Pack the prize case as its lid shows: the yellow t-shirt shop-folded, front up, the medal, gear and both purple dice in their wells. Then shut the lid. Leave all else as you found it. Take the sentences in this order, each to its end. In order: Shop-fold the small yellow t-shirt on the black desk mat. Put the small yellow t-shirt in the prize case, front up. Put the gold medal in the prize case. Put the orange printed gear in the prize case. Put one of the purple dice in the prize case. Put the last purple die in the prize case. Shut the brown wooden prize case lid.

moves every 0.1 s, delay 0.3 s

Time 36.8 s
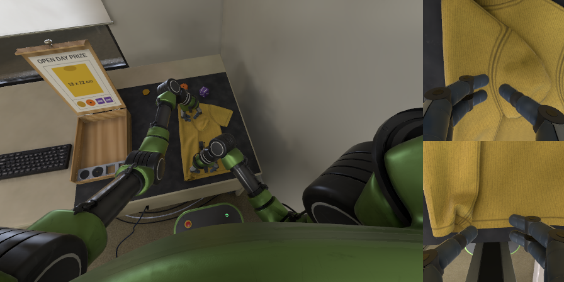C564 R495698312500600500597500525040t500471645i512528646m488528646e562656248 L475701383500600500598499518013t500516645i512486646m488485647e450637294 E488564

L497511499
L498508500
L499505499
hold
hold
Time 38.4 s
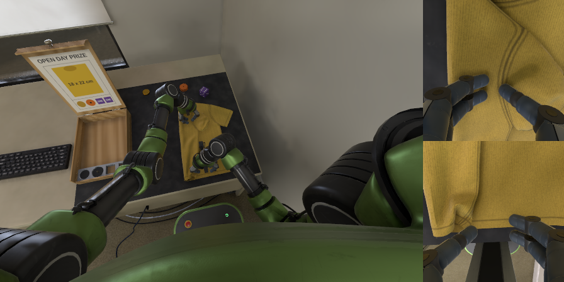C564 R495698312500600500597500525040t500471645i512528646m488528646e562656248 L473706383500600500598500519013t500516645i512486646m488485647e449637294 E488564

hold
L499500499
L498500499
L497500499500501501500
L496500498
L495499498
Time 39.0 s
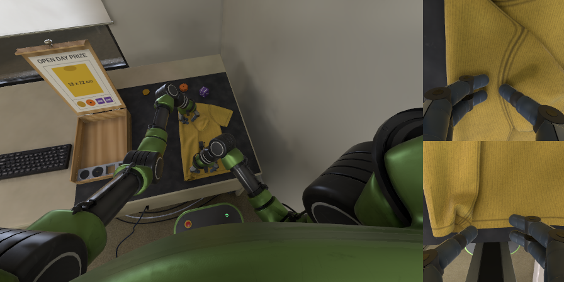C564 R495698312500600500597500525040t500471645i512528646m488528646e562656248 L473706383500600500598500518013t500516645i512486646m488485647e449637295 E488564

L494499498
L493499498
L493499498
L492499498
L491499498
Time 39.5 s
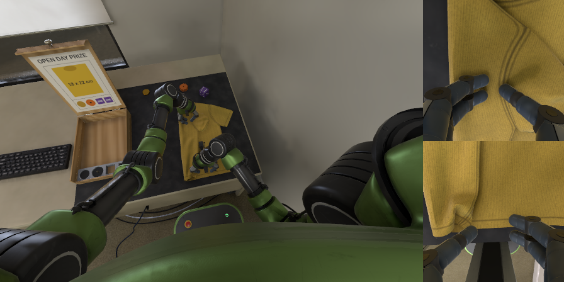C564 R495698312500600500597500525040t500471645i512528646m488528646e562656248 L471707383499600500599500517013t500516645i512486646m488486647e449637294 E488564

L490500498500501500500
L489500497
L489499497
L490499497
L491499498
